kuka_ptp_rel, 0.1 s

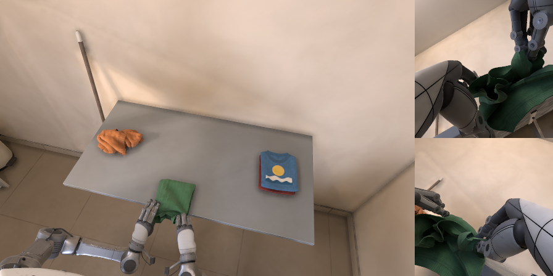R joints 7 48 -63 121 -84 -51 114, 464 -103 31, 82 32 -47, 46 11 88, 0, tips 18 47 133, 26 61 136, 6 60 136, -11 52 131. L joints 27 30 -87 95 -91 -86 118, 488 20 -6, 97 -18 -18, -18 4 -98, 103, tips 9 9 133, 25 -111 135, 7 -110 135, -11 -111 131. Torso joints 705. Base. Camera 97 -283 1104, 61 12 -79, 21 -98 1

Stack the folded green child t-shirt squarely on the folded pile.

L: PTP_REL {A1 0.35, A2 -0.07, A3 0.34, A4 -0.52, A5 0.33, A6 0.39, A7 0.44}
L: GRIP(103.1)
